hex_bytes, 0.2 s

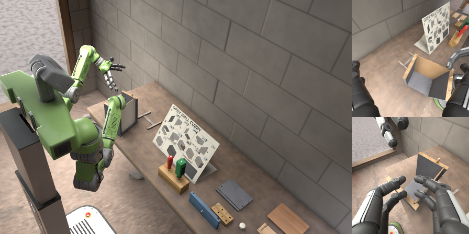R -259 1272 1487, -14 63 76, 99 1 17, 16, tips 18 -16 147, 18 16 147, -18 16 146, -18 -16 145. L -260 1202 1641, 76 64 -12, -16 0 -99, 126, tips 18 100 127, 18 -102 129, -18 -102 129, -18 101 129. Base. Camera 2340, 6 67 74, 100 -8 0

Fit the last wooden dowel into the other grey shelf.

8448057CA800800800DD88007F48008008008008008008008007F380C8008008008008008000008007EA81580081381280081580F8007E6813800800800
